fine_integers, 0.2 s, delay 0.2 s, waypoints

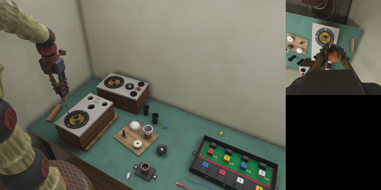R 377 313 301, 1 2 -100, -34 94 1, 31. Base. Camera -30 -477 954, 61 45 -65, 59 -81 0
37654,31347,30148,-5429,30847,234,3062,0,0,0

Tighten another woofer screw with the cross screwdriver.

37621,31275,29680,2788,31155,170,67,-13,-6,0
